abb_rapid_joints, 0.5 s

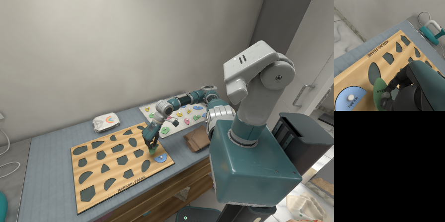R joints -20 77 14 136 80 -58 -8, 362 -218 94, -1 -1 -100, 67 75 -2, 2, tips 15 35 124, 16 59 126, 7 45 64, -10 41 58, -22 42 52. Torso joints 650. Base. Camera 246 315 735, 6 -80 -60, -100 -9 2
MoveAbsJ [-20.2,76.7,13.5,136.0,80.4,-58.3,-7.7], vmax, fine, tool0;
g_MoveTo 1.5;
Set_thumb [14.9,35.1,124.2];
Set_index [15.7,58.7,125.6];
Set_middle [6.7,44.6,64.2];
Set_ring [-10.3,41.4,57.9];
Set_little [-21.6,41.5,52.3];
Set_torso [649.8];
Set_base [0.0,0.0,0.0];

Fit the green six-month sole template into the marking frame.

MoveAbsJ [8.1,64.7,-17.2,135.5,63.9,-66.3,3.9], vmax, fine, tool0;
g_MoveTo 0.0;
Set_thumb [15.2,42.4,122.3];
Set_index [16.7,51.6,123.6];
Set_middle [6.7,44.1,64.3];
Set_ring [-10.6,41.6,57.7];
Set_little [-21.0,41.6,52.3];
Set_torso [651.0];
